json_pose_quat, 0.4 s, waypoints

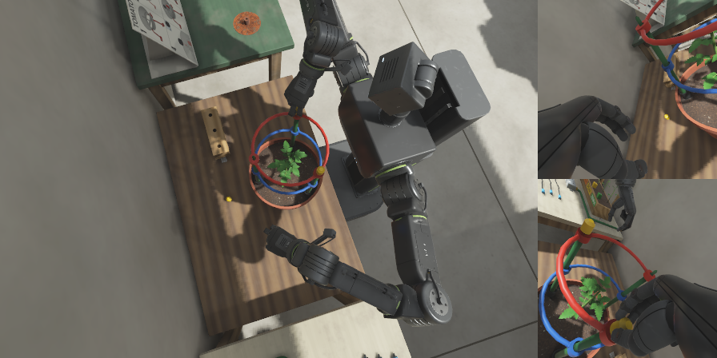R 292 -94 487, 0 -1 -100, 77 64 0, 11, tips 14 28 104, 21 49 104, 4 54 104, -8 36 47, -18 35 43. L 451 231 422, 0 -1 -100, -64 77 0, 32, tips 13 -17 104, 20 -62 106, 5 -61 105, -8 -34 56, -18 -33 50. Base. Camera 491 260 1267, -7 -23 -97, -96 30 -1
{"right": {"position": [0.292, -0.094, 0.487], "rotation": [0.002, 0.424, 0.905, -0.003], "gripper": 0.011, "thumb": [0.014, 0.028, 0.104], "index": [0.021, 0.049, 0.104], "middle": [0.004, 0.054, 0.104], "ring": [-0.008, 0.036, 0.047], "little": [-0.018, 0.035, 0.043]}, "left": {"position": [0.451, 0.231, 0.422], "rotation": [0.001, 0.342, -0.940, 0.003], "gripper": 0.032, "thumb": [0.013, -0.017, 0.104], "index": [0.020, -0.062, 0.106], "middle": [0.005, -0.061, 0.105], "ring": [-0.008, -0.034, 0.056], "little": [-0.018, -0.033, 0.050]}, "base": [0.000, 0.000, 0.000]}

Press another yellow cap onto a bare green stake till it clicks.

{"right": {"position": [0.292, -0.093, 0.482], "rotation": [0.002, 0.425, 0.905, -0.004], "gripper": 0.015, "thumb": [0.014, 0.025, 0.104], "index": [0.021, 0.052, 0.105], "middle": [0.004, 0.057, 0.105], "ring": [-0.008, 0.035, 0.048]}, "left": {"middle": [0.004, -0.062, 0.105], "ring": [-0.008, -0.033, 0.055], "little": [-0.017, -0.033, 0.049]}}
